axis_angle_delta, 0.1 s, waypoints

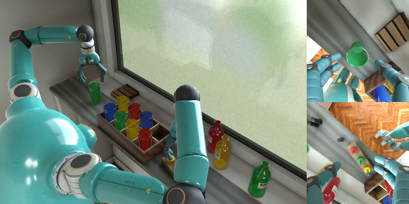R 350 -327 1127, -1 -2 -100, -75 66 -1, 69, tips 0 -44 146, 12 42 146, -12 43 146. L 376 315 1086, 0 0 -100, 75 -66 0, 69, tips 0 44 145, 12 -43 147, -12 -42 147. Base. Camera -138 -776 1868, 49 61 -62, 77 -64 -1

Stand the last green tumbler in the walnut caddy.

right position: -0.1 0.0 0.0; gripper: 6.9; thumb: 0.0 0.0 0.0; index: 0.0 0.0 0.0; middle: 0.0 0.0 0.0
left position: -0.2 -0.1 -3.0; rotation: -0.22 0.81 -0.54 0.5; gripper: 7.0; thumb: 0.0 0.1 0.0; index: 0.0 0.0 0.0; middle: 0.0 -0.1 0.0
base: 0.0 0.0 0.0
